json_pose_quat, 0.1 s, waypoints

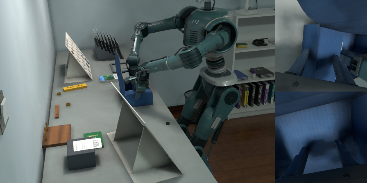R 450 -48 15, 0 0 -100, 0 -100 0, 60. L 469 96 75, 17 -50 -85, -10 -86 49, 53. Base. Camera 750 1673 786, -17 -90 -40, -98 20 -4
{"right": {"position": [0.450, -0.048, 0.015], "rotation": [0.002, -1.000, -0.002, 0.000], "gripper": 0.060}, "left": {"position": [0.469, 0.096, 0.075], "rotation": [0.260, 0.961, -0.027, 0.093], "gripper": 0.053}, "base": [0.000, 0.000, 0.000]}

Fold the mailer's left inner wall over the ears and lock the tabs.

{"right": {"position": [0.449, -0.049, 0.003], "rotation": [0.010, -1.000, -0.003, 0.002]}, "left": {"position": [0.472, 0.091, 0.063], "rotation": [0.211, 0.969, -0.028, 0.129], "gripper": 0.042}}
